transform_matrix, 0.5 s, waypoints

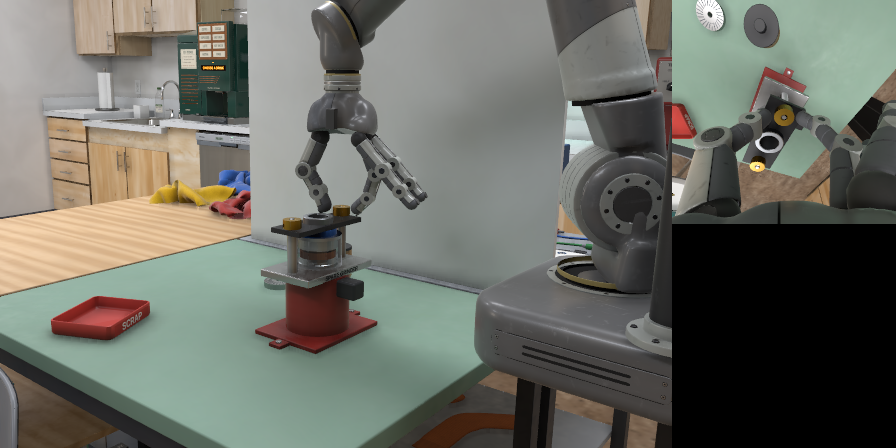R 506 -10 208, -1 1 -100, -91 -41 0, 33, tips 0 -30 176, 30 124 157, 0 27 178, -30 123 159. Camera -218 831 415, 64 -74 -22, -75 -66 1
matrix: 0.408 -0.913 -0.007 0.506 -0.913 -0.408 0.005 -0.010 -0.007 0.004 -1.000 0.208; gripper: 0.033; thumb: 0.000 -0.030 0.176; index: 0.030 0.124 0.157; middle: 0.000 0.027 0.178; ring: -0.030 0.123 0.159

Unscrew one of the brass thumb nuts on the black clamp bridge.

matrix: -0.266 -0.964 -0.002 0.506 -0.964 0.266 0.003 -0.010 -0.002 0.003 -1.000 0.206; gripper: 0.008; thumb: 0.000 -0.021 0.174; index: 0.030 0.123 0.158; middle: 0.000 0.013 0.174; ring: -0.030 0.124 0.157
